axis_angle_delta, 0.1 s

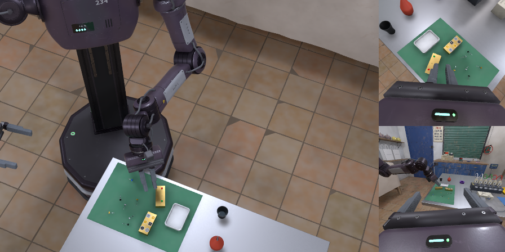R 433 -280 218, 42 90 -10, 90 -41 12, 110. L 564 70 66, 58 4 -82, 7 -100 0, 18. Camera 1293 -17 1598, -51 14 -85, 24 97 2

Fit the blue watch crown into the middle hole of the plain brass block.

right position: 0.0 0.0 0.0; rotation: -0.75 -0.66 -0.08 0.1
left position: -0.9 -0.8 0.0; rotation: -0.06 0.61 0.79 9.5
